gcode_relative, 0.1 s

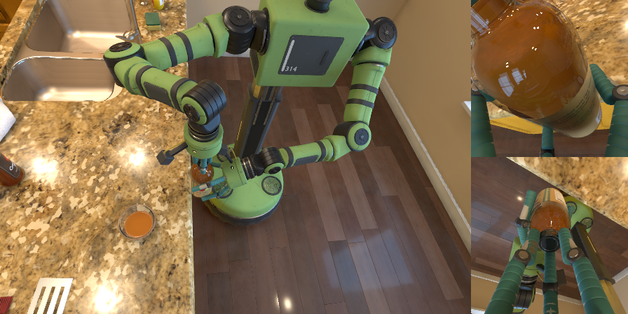R 397 -318 1130, 0 1 -100, -49 -87 0, 27. L 413 -335 1019, 17 -93 -31, -98 -18 0, 91. Camera 713 -345 1704, -49 17 -85, 11 98 13

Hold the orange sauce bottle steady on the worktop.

T1 G91 G1 X0.0 Y0.0 Z0.0 A0.0 B0.0 C-8.0 S0.0
T2 G91 G1 X0.0 Y0.0 Z0.0 A0.0 B0.0 C0.0 S81.5
